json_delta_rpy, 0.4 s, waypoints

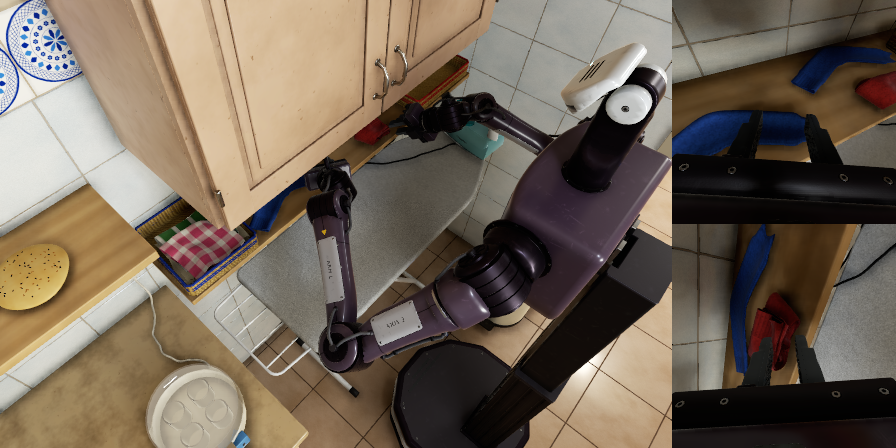R 578 -190 1187, 77 2 -64, -60 -33 -73, 24. L 618 94 1229, 75 -43 -50, -50 -87 0, 44. Base. Camera -4 674 2140, 41 -42 -81, -73 -68 -2

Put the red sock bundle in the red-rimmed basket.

{"right": {"position": {"x": -8.5, "y": -0.5, "z": 2.0}, "rotation": {"roll": -10.6, "pitch": -5.5, "yaw": 8.2}, "grip": 0.34}, "left": {"position": {"x": 0.1, "y": -0.9, "z": -0.1}}, "base": {"forward": 0.0, "left": -0.1, "turn_left": 0.0}}
